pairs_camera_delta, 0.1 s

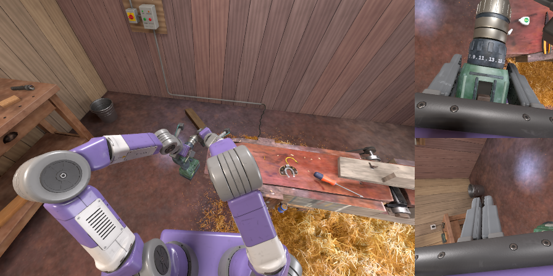R -33 -30 833, -37 -30 88, 50 73 46, 5. L -103 64 779, 21 23 95, 88 37 -29, 65. Camera 1675, 0 -62 -79

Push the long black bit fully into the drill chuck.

R: position x=-6 y=+7 z=-6 rotation rx=-0.2 ry=-0.6 rz=-0.6 grip=-5 | L: position x=+1 y=-4 z=-3 rotation rx=+0.4 ry=+0.1 rz=-0.1 grip=-10
